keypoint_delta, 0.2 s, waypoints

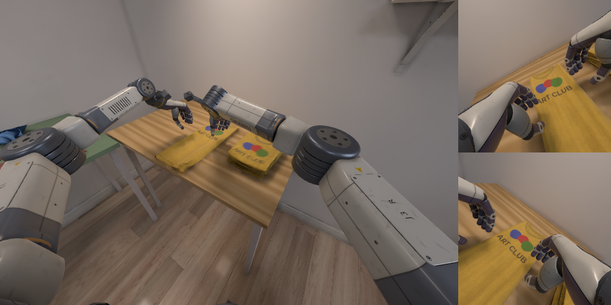R -61 361 585, -20 97 13, 31 -6 95, 38, tips 15 20 124, 21 73 125, 4 74 125, -12 74 122, -28 76 109. L -203 359 635, 22 97 -4, -53 9 -85, 38, tips 15 -21 124, 21 -73 125, 4 -73 125, -13 -73 122, -27 -76 110. Base. Head 9 40. Camera 456, 0 64 77, 100 0 0

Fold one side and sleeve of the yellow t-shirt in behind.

R494518501497500496504500504t500500500i500500500m500500500r500500500l500500500 L509518515495499501496501490t500500500i500500500m500500500r500500500l500500500 B500500500
